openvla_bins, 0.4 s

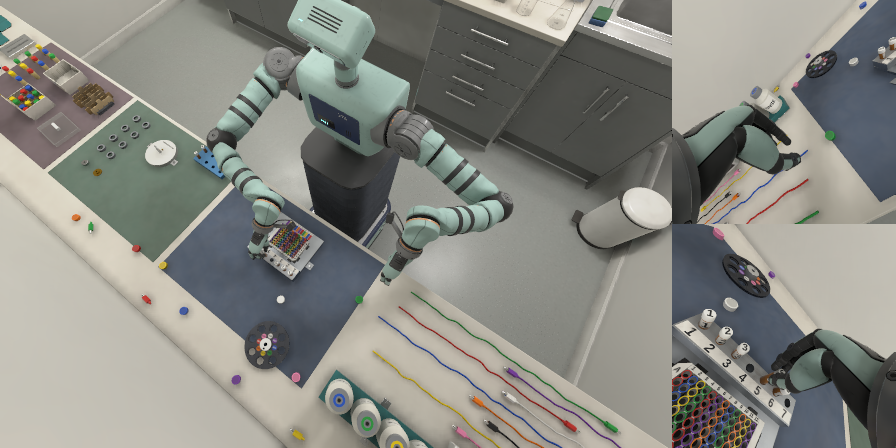R -239 94 986, 0 38 92, -58 75 -31, 5, tips 13 29 105, 19 45 105, 5 50 106. L 142 138 828, 2 38 92, 52 -79 32, 7, tips 13 -25 104, 13 -53 106, 6 -37 62. Base. Camera 1012, -2 -38 -92

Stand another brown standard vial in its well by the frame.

128 132 137 128 128 128 0 128 128 128 128 128 128 128 128 128 128 128 128 128 128 128 23 128 128 128 128 128 128 128 128 128 128 128 128
